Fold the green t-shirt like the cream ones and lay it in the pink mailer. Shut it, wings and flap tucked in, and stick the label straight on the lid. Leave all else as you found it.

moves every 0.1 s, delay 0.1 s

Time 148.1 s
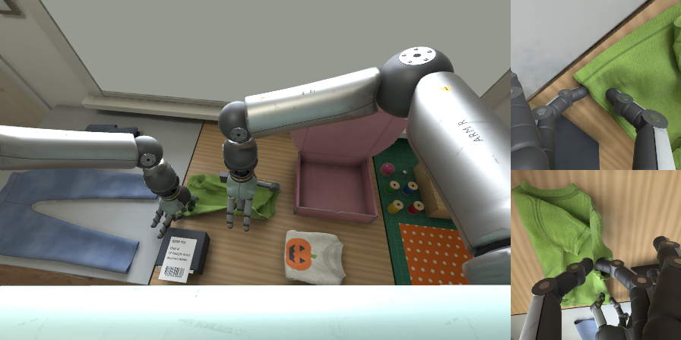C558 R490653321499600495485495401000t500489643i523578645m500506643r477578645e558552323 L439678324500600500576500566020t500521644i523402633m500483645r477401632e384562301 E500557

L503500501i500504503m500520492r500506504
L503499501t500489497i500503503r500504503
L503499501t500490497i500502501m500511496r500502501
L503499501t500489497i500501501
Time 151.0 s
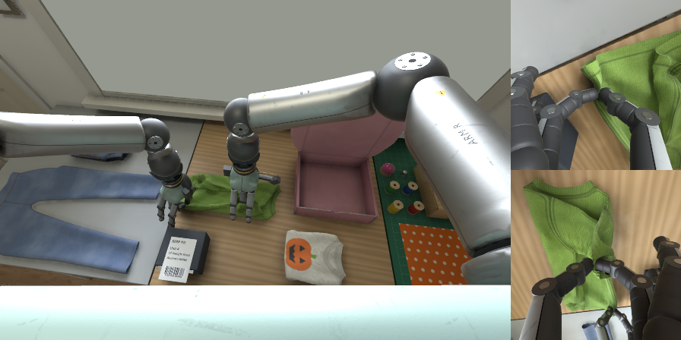C558 R491658329499600495485495401000t500489643i523578645m500506643r477578645e557554323 L439672329497600495556506582000t500512644i523423645m500495643r477423646e388560304 E500557

R503506510 L502500506500491501500t500492497
R504507511 L502500506500490500500t500491497m500509497
R504508511 L501500506500490500500t500491496m500509496
R503509510 L501501505500491500500t500490496m500510496
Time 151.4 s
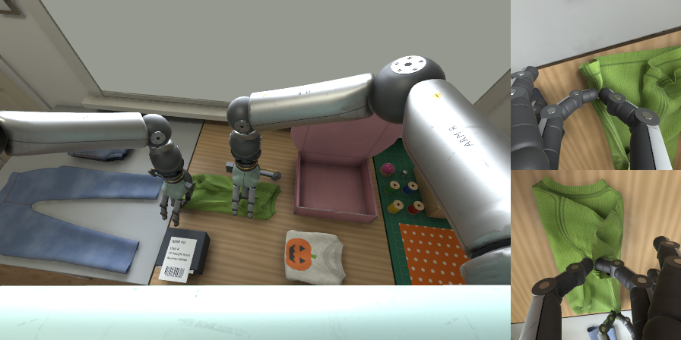C558 R492661334499600495485495401000t500489643i523578645m500506643r477578645e557555323 L440672333497600494544506590000t500512644i523423645m500495643r477422645e389561305 E500557

R503510509 L501502505501491500500m500511495
R503510508 L501502505501492500500t500489496m500512495
R503510507 L502502504500493500500t500489495e506501504
R503511507 L502502504500494500500t500488495m500513494
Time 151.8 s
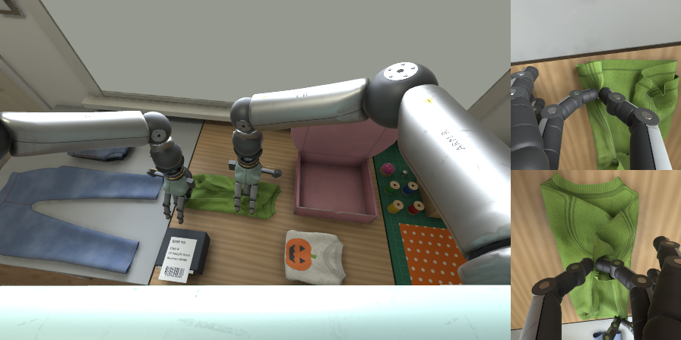C558 R493665339499600495485495401000t500489643i523578645m500506643r477578645e556558322 L440673335498600495532506595000t500512644i523423645m500495644r477422646e390562305 E500557

R503511506 L502503503500495500500m500514494
R503512505 L501504502500495500500t500487494m500514493
R502512504 L501504503500495500500
R502511503 L501503502500496500500m500515493
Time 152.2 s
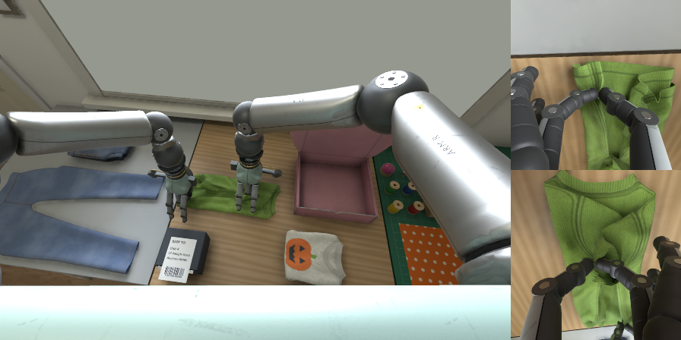C558 R494670342499600495485495401000t500489643i523578645m500506643r477578645e554561322 L440675337499600494523506597000t500512645i523423645m500496644r477422646e391563306 E500557

R502507501 Lt500486494m500515492
L501500499m500516492
hold
Lt500485493m500517491
